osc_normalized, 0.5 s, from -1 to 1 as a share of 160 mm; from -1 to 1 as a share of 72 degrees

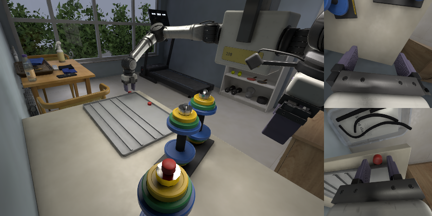R 437 -549 35, 0 0 -100, -100 2 0, 43. L 607 348 308, 2 -17 -99, -99 -14 0, 94. Base. Camera 977 397 479, -59 -65 -48, -76 65 6

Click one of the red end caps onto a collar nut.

[0.010, 0.002, -0.124, 0.007, 0.001, 0.008, 0.08, 0.000, 0.000, 0.000, 0.000, 0.000, 0.000, -1.00, 0.000, 0.000, 0.000]
